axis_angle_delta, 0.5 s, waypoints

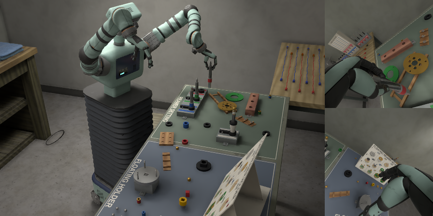R 581 -327 1366, 0 0 -100, 100 0 0, 81, tips 13 -10 103, 18 89 104, 3 90 105. L 487 289 1108, -1 0 -100, -75 -66 1, 10, tips 13 -28 104, 20 -52 105, 5 -47 105. Base. Camera 1639 -1320 1952, -60 63 -49, 73 68 -3

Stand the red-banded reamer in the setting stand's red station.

right position: -0.2 -0.5 -0.1; rotation: 0.92 -0.36 -0.15 0.4; thumb: 0.0 0.0 0.0; index: 0.0 0.0 0.0; middle: 0.0 0.0 0.0
left position: -0.1 -0.5 0.2; rotation: 0.82 -0.57 -0.01 0.3; gripper: 0.0; thumb: 0.0 -1.2 -0.4; index: -0.2 0.9 -0.3; middle: 0.0 0.4 -0.2
base: -2.7 -4.5 8.2
